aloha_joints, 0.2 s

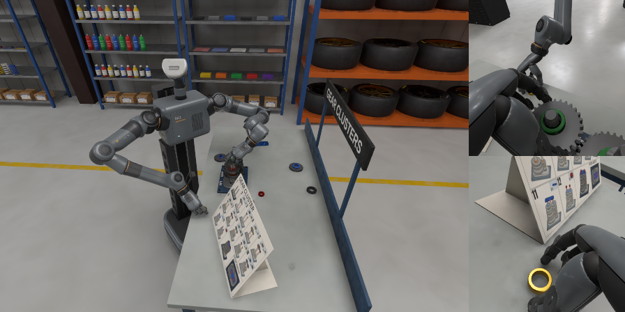R joints 54 80 -99 128 3 -36 126, 470 -143 864, -1 41 -91, 99 -12 -7, 31, tips 17 14 124, 26 79 125, 6 44 75, -13 40 67. L joints 38 63 -28 123 112 -82 -10, 409 103 1047, -43 -4 -90, -19 98 4, 46, tips 17 -4 124, 27 -87 125, 6 -45 63, -14 -43 56. Torso joints 687. Base. Camera 1332 -557 1881, -66 48 -58, 59 81 0
[0.671, 1.096, -0.495, 2.145, 1.961, -1.424, -0.180, 0.47, 0.017, -0.004, 0.124, 0.027, -0.087, 0.125, 0.006, -0.045, 0.063, -0.014, -0.043, 0.056, 0.944, 1.400, -1.730, 2.233, 0.048, -0.634, 2.201, 0.32, 0.017, 0.014, 0.124, 0.026, 0.079, 0.125, 0.006, 0.044, 0.075, -0.013, 0.040, 0.067, 0.687, 0.000, 0.000, 0.000]

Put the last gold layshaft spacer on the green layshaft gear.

[0.651, 1.087, -0.516, 2.141, 1.932, -1.409, -0.200, 0.32, 0.023, -0.045, 0.117, 0.023, -0.048, 0.117, 0.006, -0.045, 0.063, -0.013, -0.043, 0.056, 0.946, 1.397, -1.734, 2.230, 0.057, -0.633, 2.196, 0.32, 0.017, 0.014, 0.124, 0.026, 0.079, 0.125, 0.006, 0.044, 0.075, -0.013, 0.040, 0.066, 0.687, 0.000, 0.000, 0.001]
